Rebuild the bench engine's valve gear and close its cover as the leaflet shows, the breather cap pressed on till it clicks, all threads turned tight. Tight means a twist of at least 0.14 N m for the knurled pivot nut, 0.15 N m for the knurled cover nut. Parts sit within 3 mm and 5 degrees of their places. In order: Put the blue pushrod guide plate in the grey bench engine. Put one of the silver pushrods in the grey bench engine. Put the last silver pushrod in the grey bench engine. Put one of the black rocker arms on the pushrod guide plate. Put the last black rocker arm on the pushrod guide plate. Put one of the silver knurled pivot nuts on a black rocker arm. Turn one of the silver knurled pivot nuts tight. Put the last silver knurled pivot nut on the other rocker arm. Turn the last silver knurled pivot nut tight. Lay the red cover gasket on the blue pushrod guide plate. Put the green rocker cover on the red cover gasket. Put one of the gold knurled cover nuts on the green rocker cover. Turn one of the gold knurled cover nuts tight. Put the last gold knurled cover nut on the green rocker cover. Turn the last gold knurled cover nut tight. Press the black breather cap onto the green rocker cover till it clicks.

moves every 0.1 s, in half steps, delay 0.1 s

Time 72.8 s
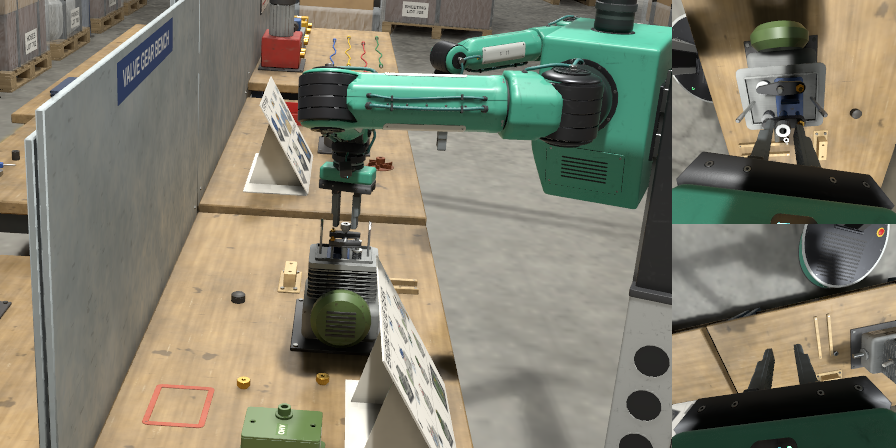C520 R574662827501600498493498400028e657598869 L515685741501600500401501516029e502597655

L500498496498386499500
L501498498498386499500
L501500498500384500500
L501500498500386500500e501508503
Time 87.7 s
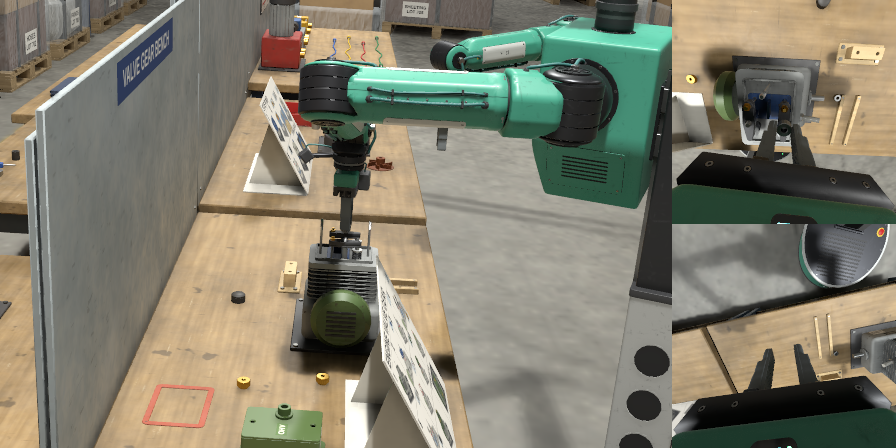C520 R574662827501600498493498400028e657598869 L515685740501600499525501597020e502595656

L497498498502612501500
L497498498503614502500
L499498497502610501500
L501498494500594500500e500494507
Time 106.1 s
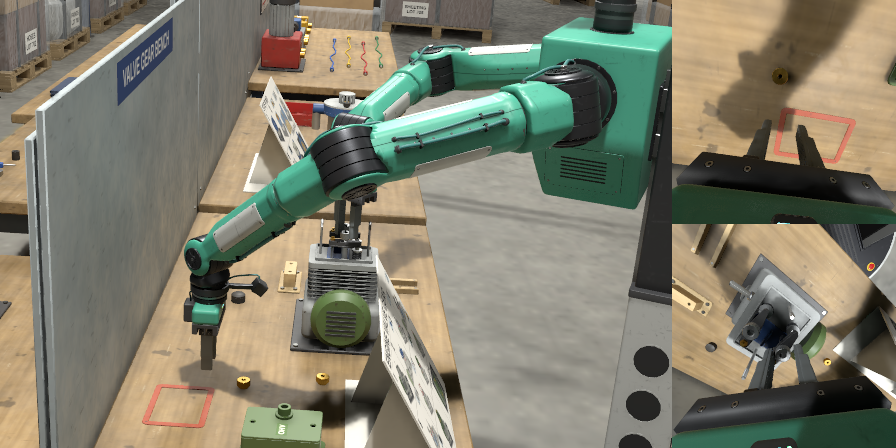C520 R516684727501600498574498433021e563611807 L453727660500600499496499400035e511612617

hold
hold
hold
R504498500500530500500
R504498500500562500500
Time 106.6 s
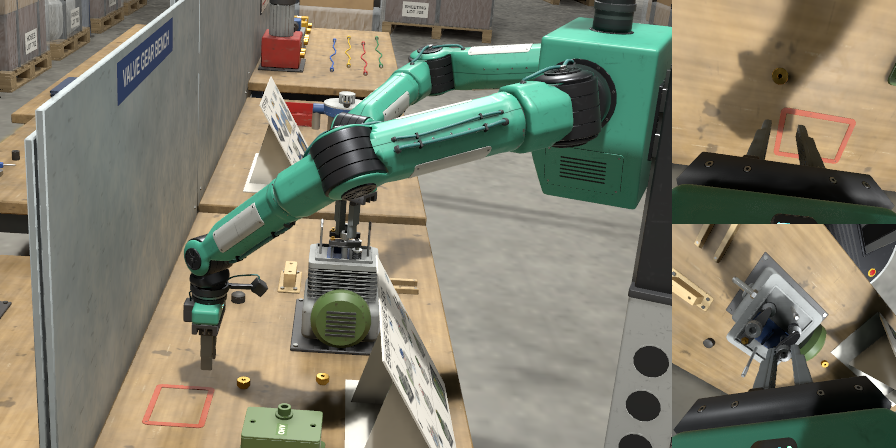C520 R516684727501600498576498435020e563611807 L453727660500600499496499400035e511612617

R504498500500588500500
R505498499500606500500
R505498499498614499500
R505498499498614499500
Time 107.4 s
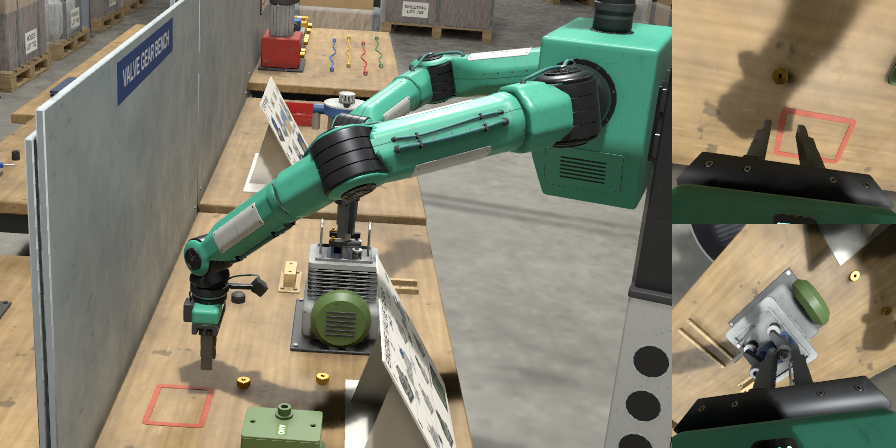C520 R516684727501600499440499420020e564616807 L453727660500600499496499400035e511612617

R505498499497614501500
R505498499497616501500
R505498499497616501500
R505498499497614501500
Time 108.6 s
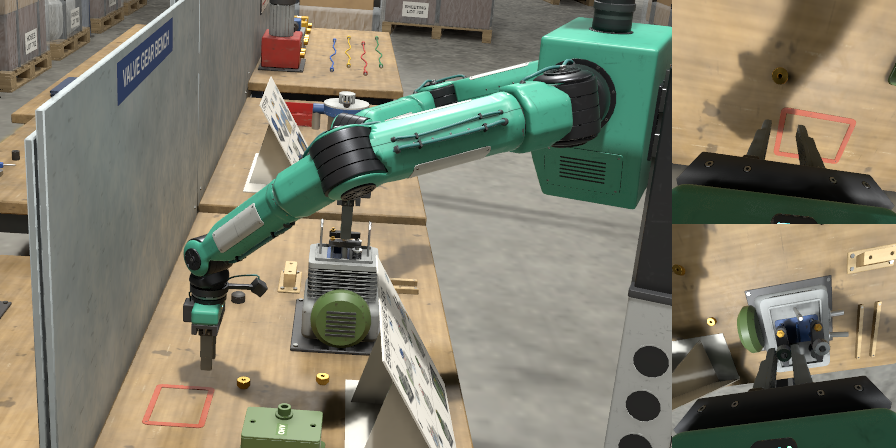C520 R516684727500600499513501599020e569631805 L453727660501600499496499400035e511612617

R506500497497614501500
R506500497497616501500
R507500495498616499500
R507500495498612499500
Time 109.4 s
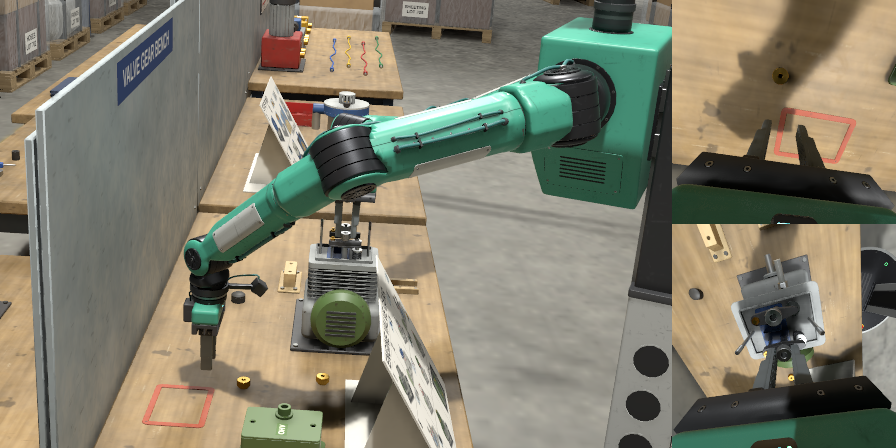C520 R516684728500600499599499484021e573645800 L453727660501600499496499400035e511612617

hold
R502500504499494502500
R502498504499470502500
R502496501500442500500
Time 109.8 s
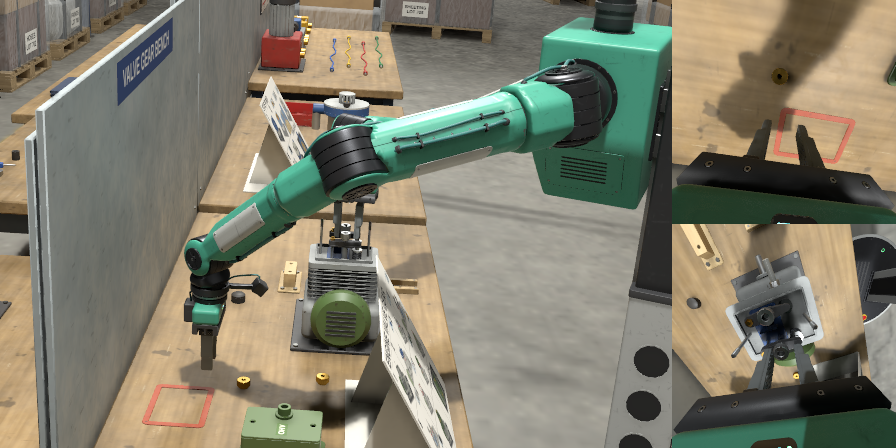C520 R517684727501600498598499479029e574645800 L453727660500600499496499400035e511612617

R503496499500416500500
R503498502500396500500e488472512
R502496504500386500500
R502498501500386500500
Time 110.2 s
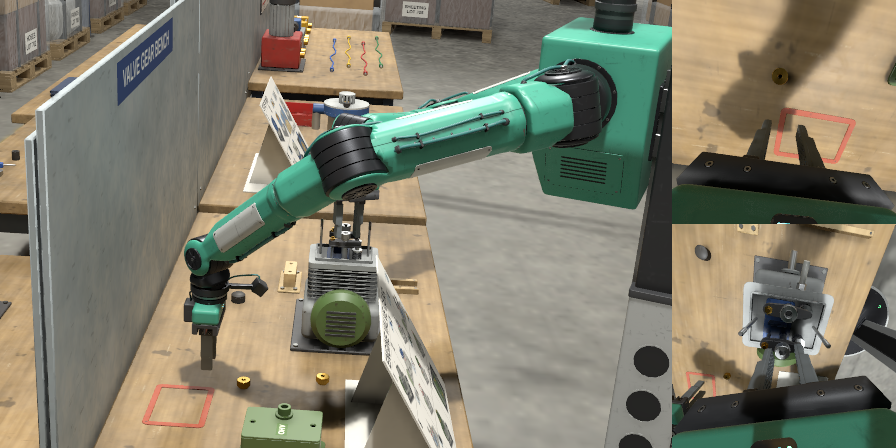C520 R517684727501600498592500539029e572640802 L453727660500600499496499400035e511612617

R502498501500386500500
R503498502499386502500
R503496502499386502500
R503498502500386500500
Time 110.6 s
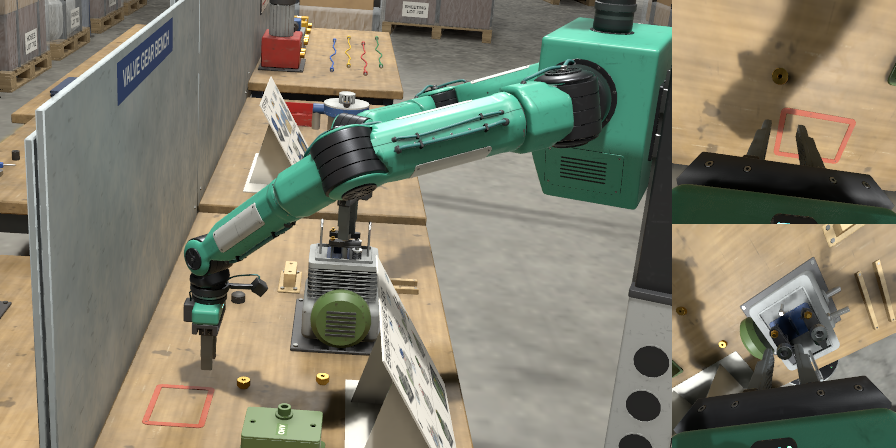C520 R517684727501600498528502596029e569632805 L453727660500600499496499400035e511612617

R502498501500386500500e491478499
R502498501500386500500
R503498499500386500500
R502496501499386502500
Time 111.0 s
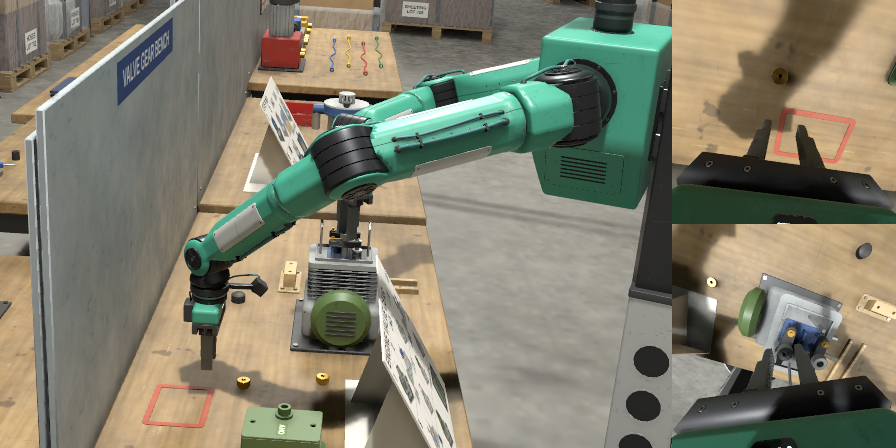C520 R517684727501600498445502583029e567626806 L453727660500600499496499400035e511612617

R503496502499386502500
R503498502502386501500
R503498502502386501500
R502496501500386500500e497490498
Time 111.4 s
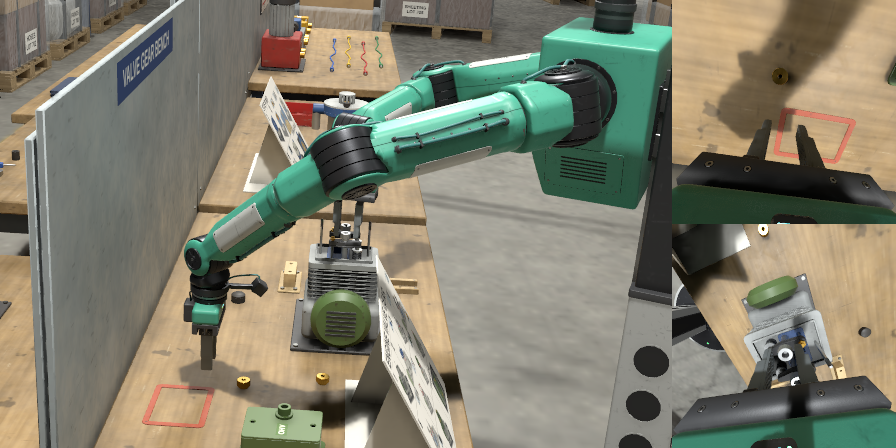C520 R517684727501600498401501511029e566621807 L453727660500600499496499400035e511612617

R502498501500386500500
R502498501500386500500
R502498501500386500500
R504498500500386500500
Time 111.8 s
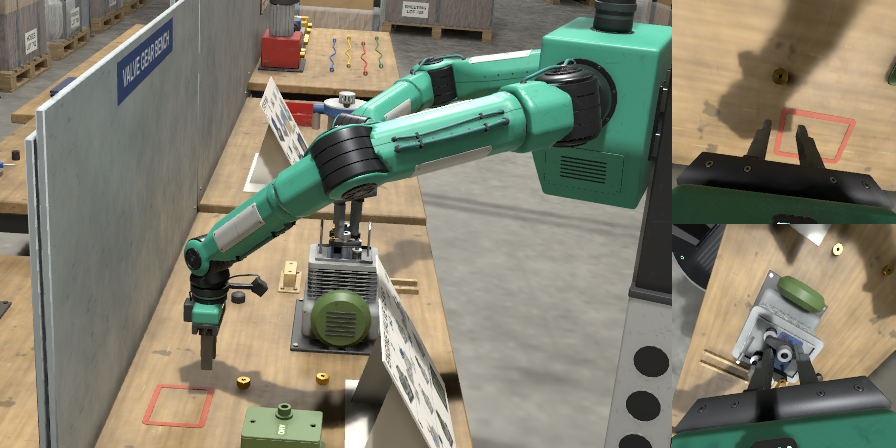C520 R517684727501600498428499430029e565617807 L453727660500600499496499400035e511612618

R504498500502384501500
R502498501502386501500
R503498502500386500500
R503498502500388500500
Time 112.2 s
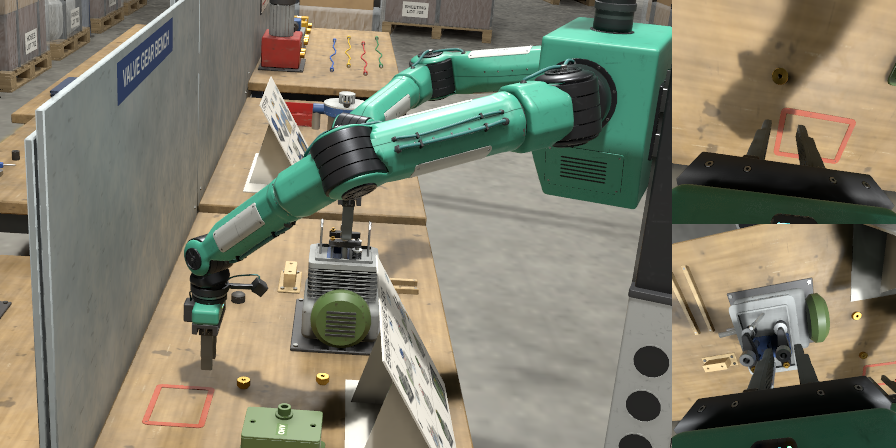C520 R517684727501600498508498400029e564613807 L453727660500600499496499400035e511612618

R502498501502406501500
R502498501500428500471
R503498502500460500500
hold
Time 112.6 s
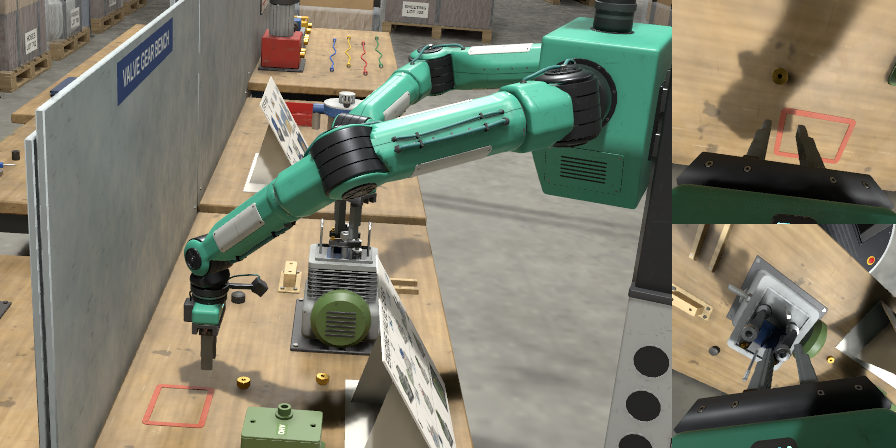C520 R517684727501600498572498430029e563610807 L453727660500600499496499400035e511612618

R504498500500498500500
hold
hold
R504498500500530500500
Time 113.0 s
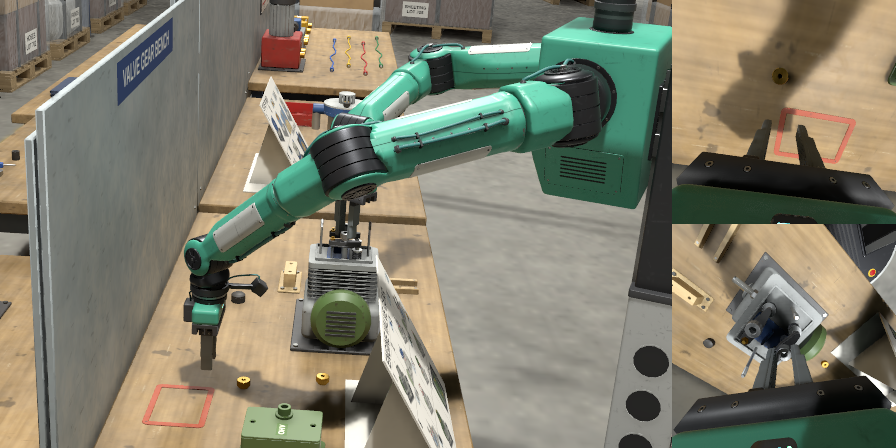C520 R516684727501600498576498435020e563610807 L453727660500600499496499400035e511612617

R504498500500562500500
R504498500500588500500
R504498500500606500500e504522500
R505498499498614499500
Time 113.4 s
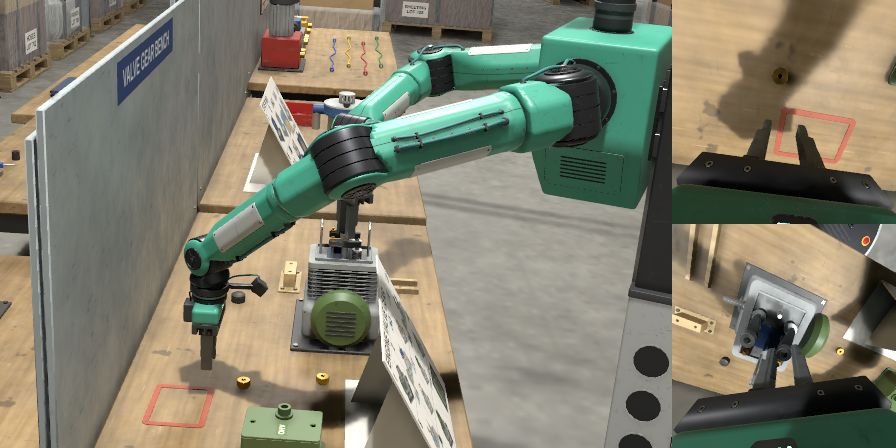C520 R516684727501600498543498410020e563611807 L453727660500600499496499400035e511612617

R505498499498614499500
R505498499497614501500
R505498499497616501500
R505498499498616499500
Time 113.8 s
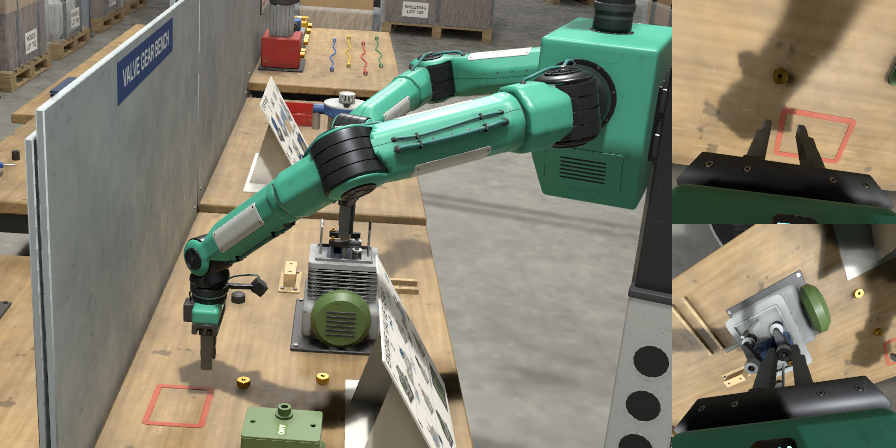C520 R516684727500600499459499409020e564615807 L453727660500600499496499400035e511612617

R505498499498614499500
R505498499497614501500
R505498499497614501500
R505498499497614501500
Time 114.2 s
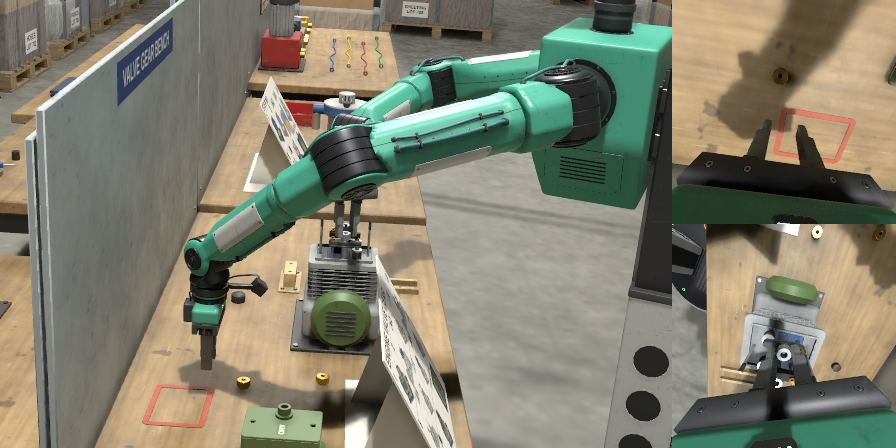C520 R516684727501600499404500474020e565619807 L453727660500600499496499400035e511612617

R505498499497616501500
R505498499497616501500
R505498499498616499500
R505498499498614499500
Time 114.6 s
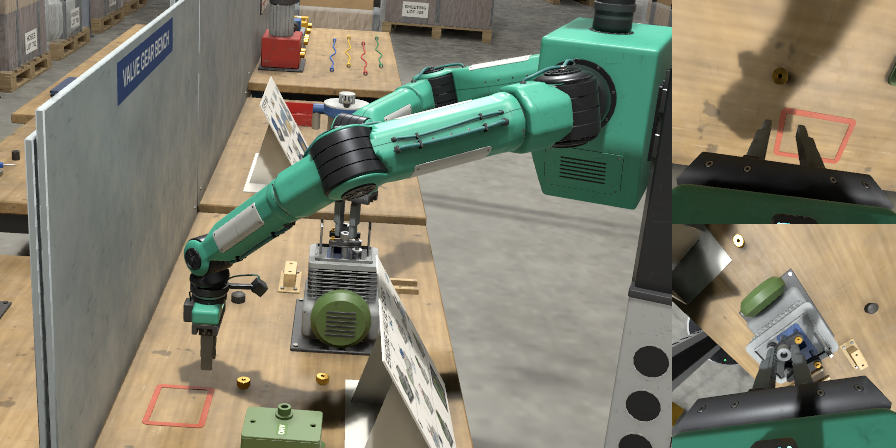C520 R516684727500600498418501558020e566624807 L453727660501600499496499400035e511612617

R506498497498614499500
R506498497498614499500e509534489
R506498497498614499500
R506498497498614499500
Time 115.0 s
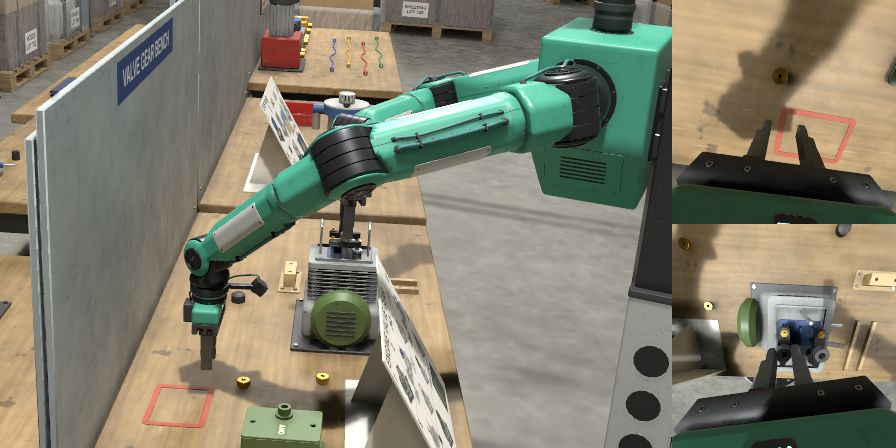C520 R516684727500600499492501600020e568629806 L453727660501600499496499400035e511612617

R506498497497616501500
R506498497497616501500
R506498497497614501500
R506498497497614498500
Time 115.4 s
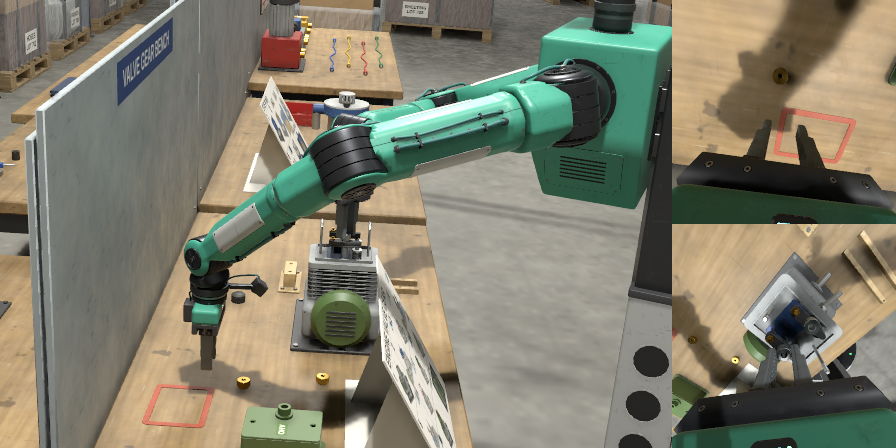C520 R516684728500600499572500570020e570636804 L453727660501600499496499400035e511612617

R507498495496612500500
R507498495497596501500
R507498495498572499510
R509498496498540499509
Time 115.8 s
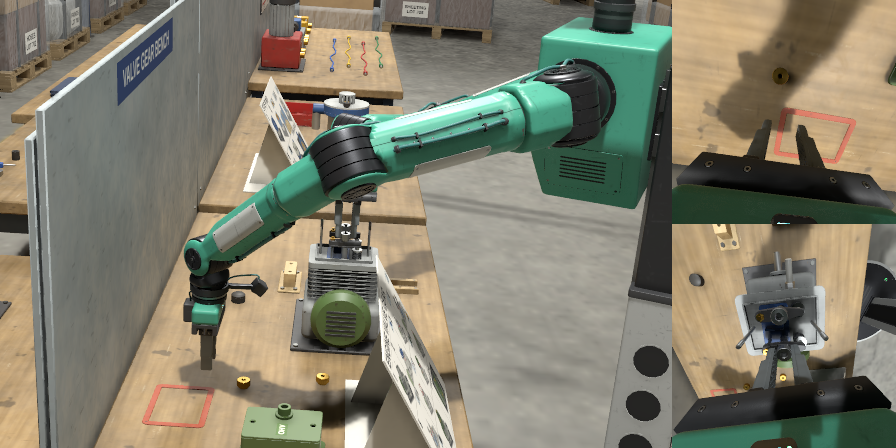C520 R516684728500600499600500496020e573643801 L453727660501600499496499400035e511612617

hold
R502498501
R502498501500496500500
R502498501500474500500
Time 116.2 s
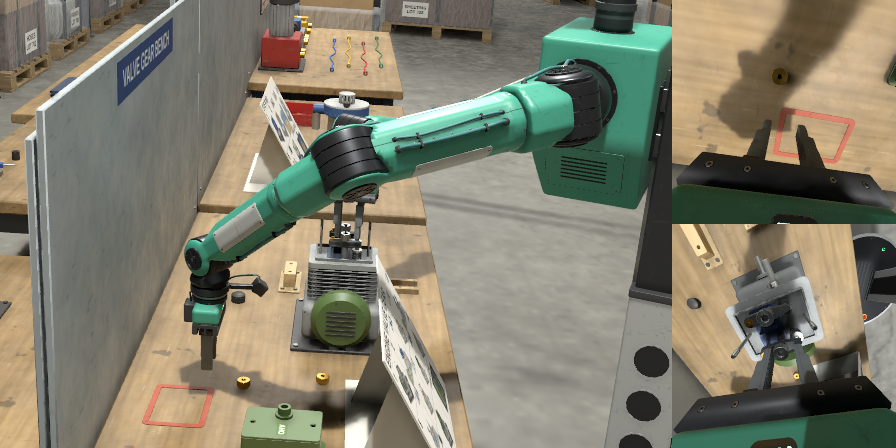C520 R517684727501600498598499478029e574645800 L453727660500600499496499400035e511612617

R502496501500444500500
R503496502500418500500
R503496502499400502500e489474510
R501498503499392502500
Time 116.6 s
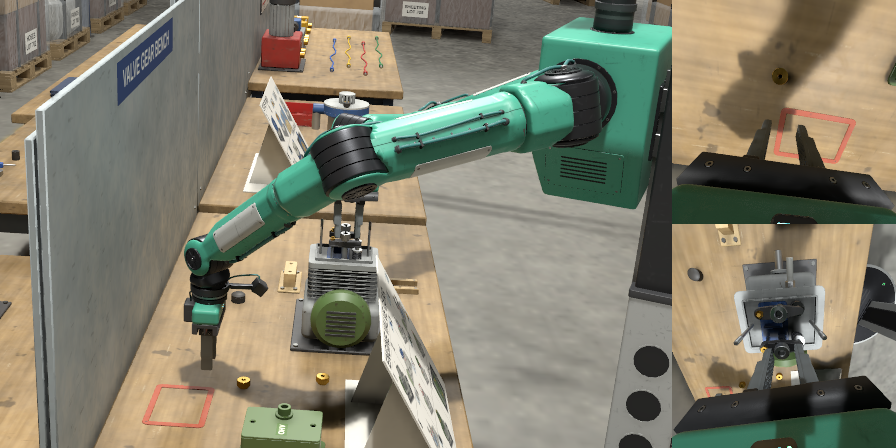C520 R517684727501600498599499517029e572641802 L453727660500600499496499400035e511612618

R501498503500392500500
R503498502502392501500
R503498502500392500500
R502498501500392500500
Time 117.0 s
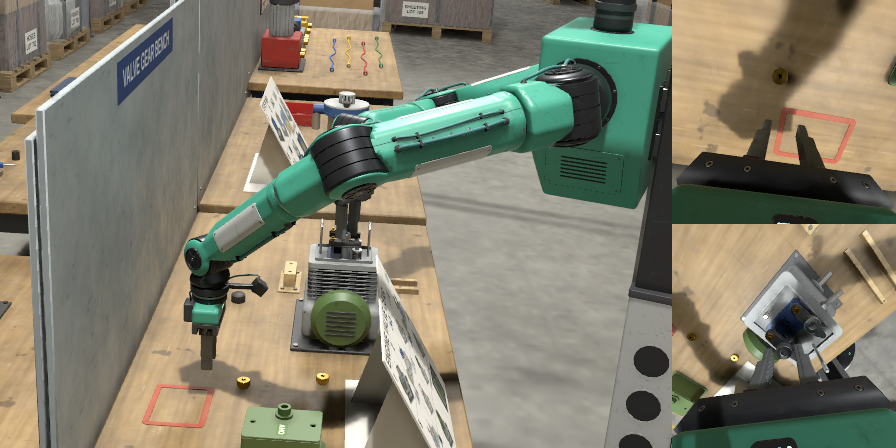C520 R517684727501600498554501584029e570634804 L453727660500600499496499400035e511612618

R502496501499392502500
R503496502499390502500
R503498502500390500500e493482500
R503498499500392500500
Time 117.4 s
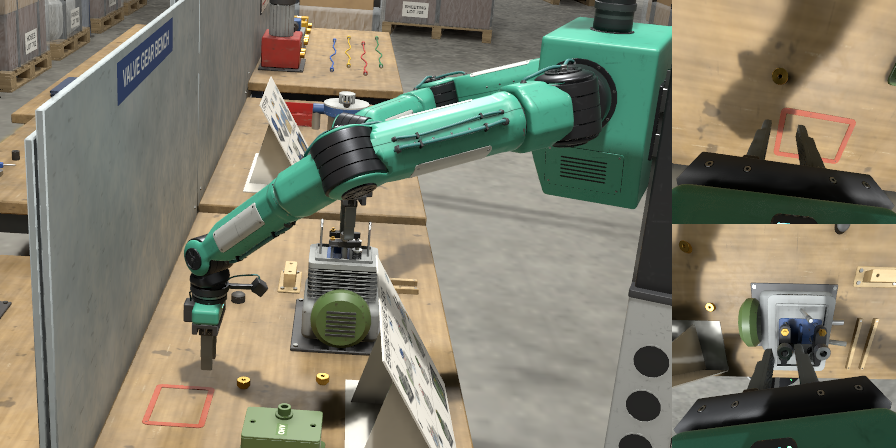C520 R517684727500600498473502596029e568627806 L453727660500600499496499400035e511612618

R502498501500392500500
R502496501500392500500
R503498502500394500500
R503498502499410502500
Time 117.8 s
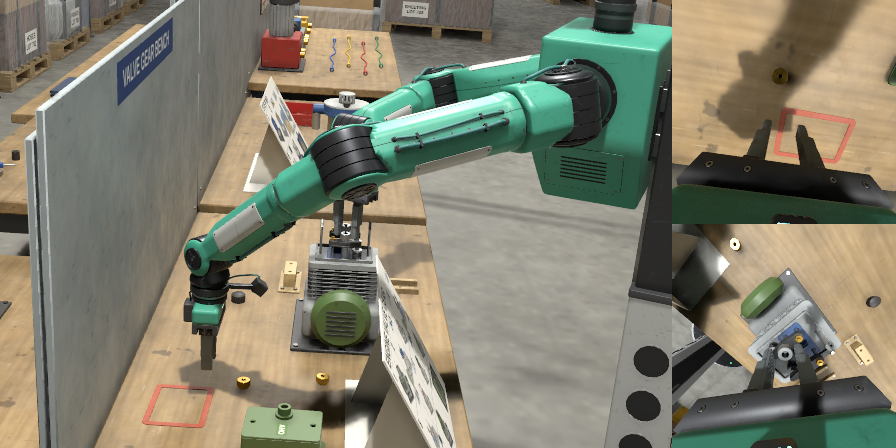C520 R517684727501600498411502545029e566623807 L453727660500600499496499400035e511612617

R503498502499430502471
R502496501500462500500
R505498499501488498500
hold
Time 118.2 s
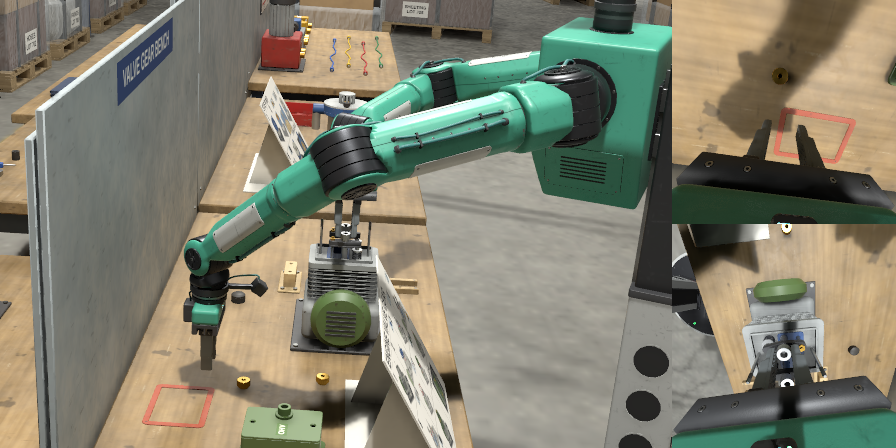C520 R516684727501600498400501495021e565620807 L453727660501600499496499400035e511612617

R505498499500504500500
R505498499500528500500
R505498499500556500500
R505498499500584500500
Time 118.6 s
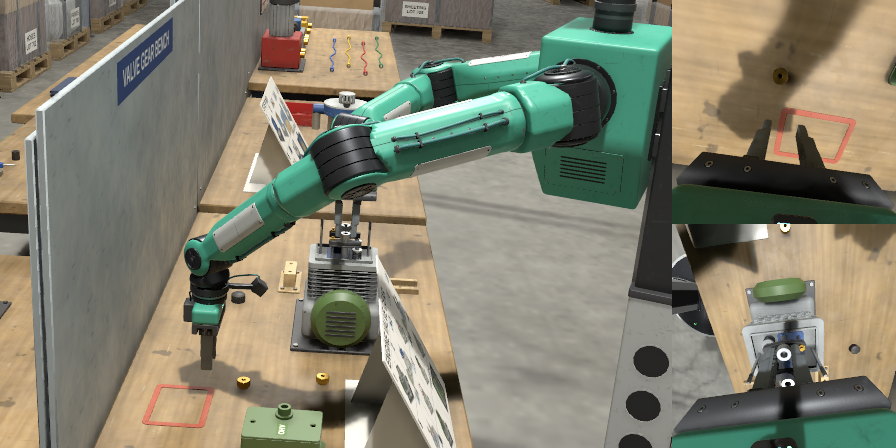C520 R516684727501600498400501502020e565620807 L453727660500600499496499400035e511612617

R505498499498602499500
R505498499498608499500
R505498499498610499500e509532493
R505498499498612499500
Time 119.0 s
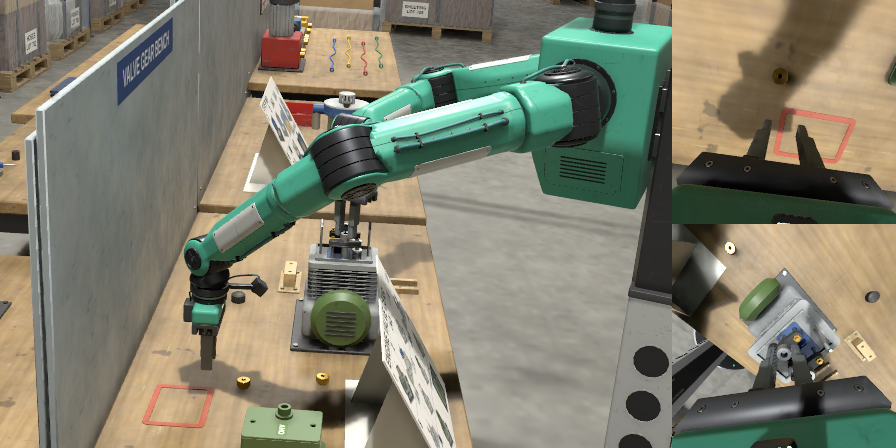C520 R516684727501600499426502567020e566623807 L453727660500600499496499400035e511612617

R506498497498612499500
R506498497497612501500
R508498498497612501500
R508498498498610499500
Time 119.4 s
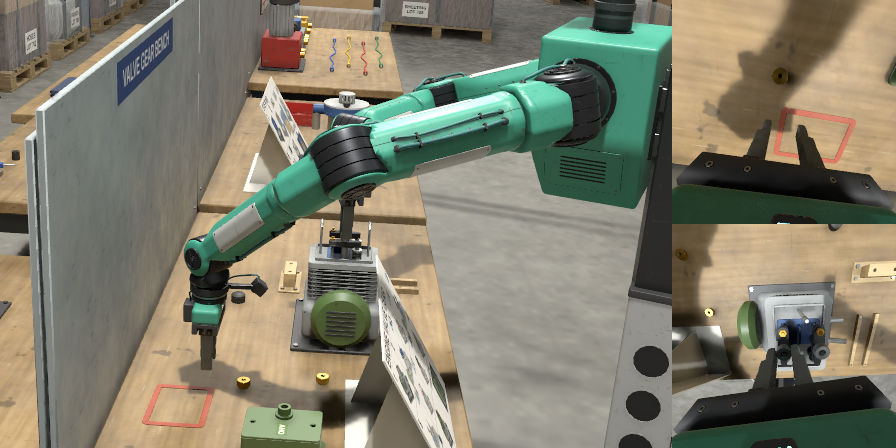C520 R516684727500600499500501600020e568630806 L453727660501600499496499400035e511612617

R508498498498610499500
R506498497497612498500
R506498497497612498500
R506498497498612499500
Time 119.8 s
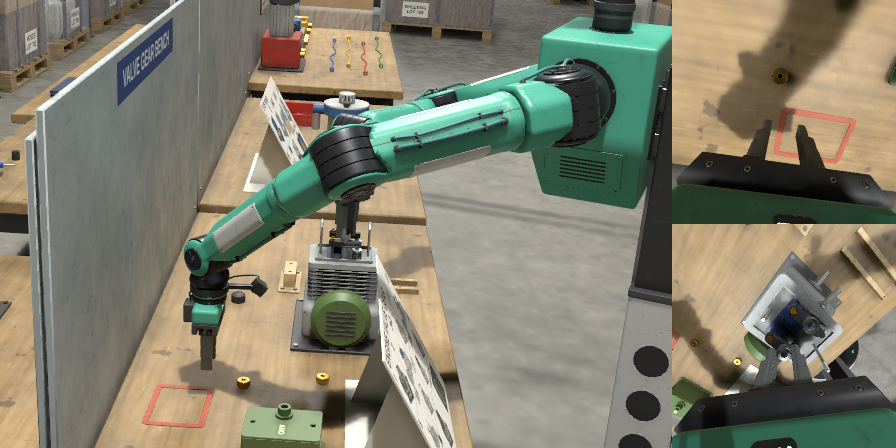C520 R516684727500600499574501567021e570636804 L453727660501600499496499400035e511612617

R504498500500608500500
R505498503500594500500
R507498504500574500500
R508498502499544497500
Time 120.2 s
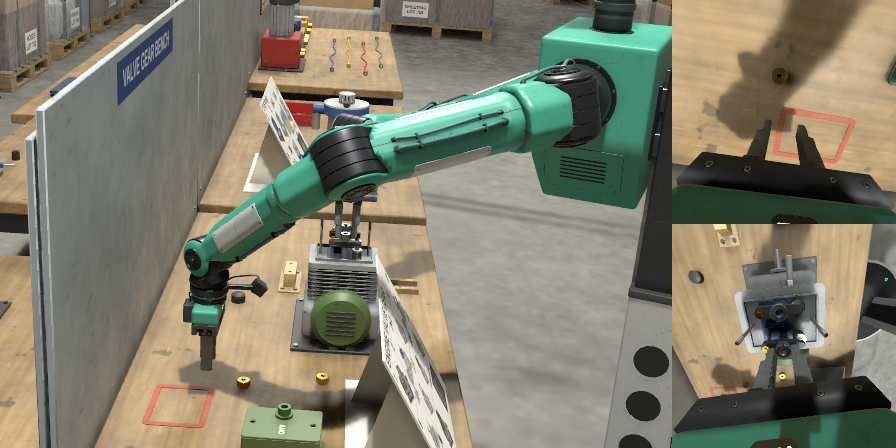C520 R516684727500600498600500497021e573642801 L453727660501600499496499400035e511612617

hold
R510500503501504498500
hold
L502498501
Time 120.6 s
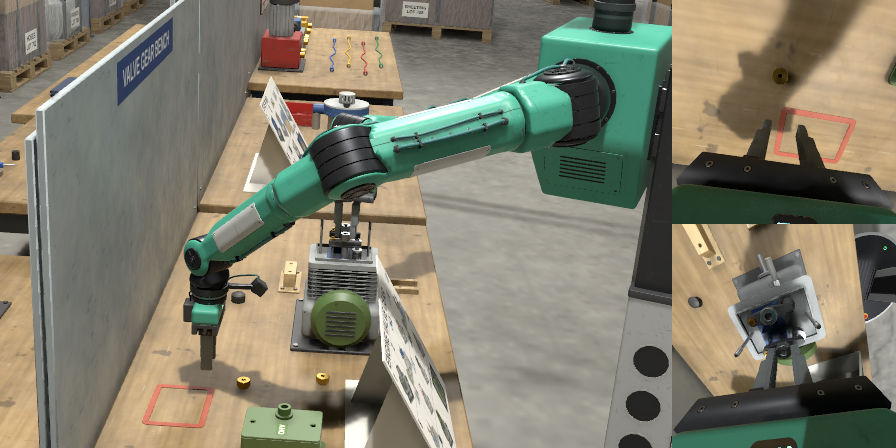C520 R516684727500600498598499478020e573644800 L453727660501600499496499400035e511612617

L497512501
L492528502
L486542504
L486550504500500500500
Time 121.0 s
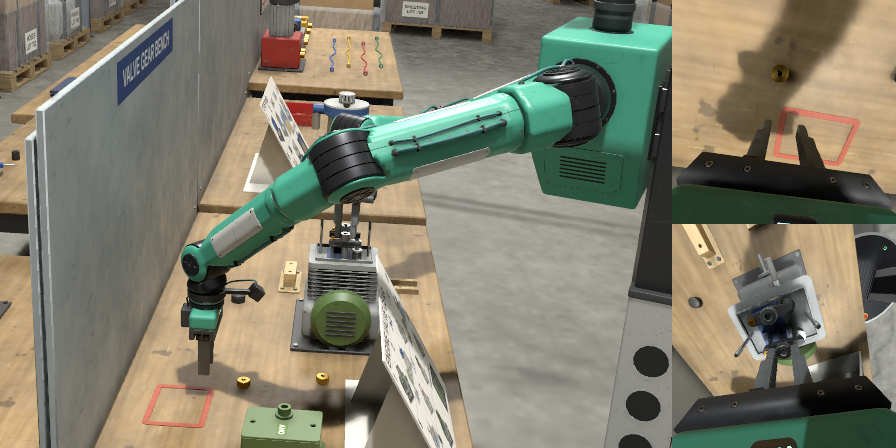C520 R516684727500600498598499478020e573644800 L452731660501600499496499400035e511615620

L492542502
L497528501
L503512499
L504500500
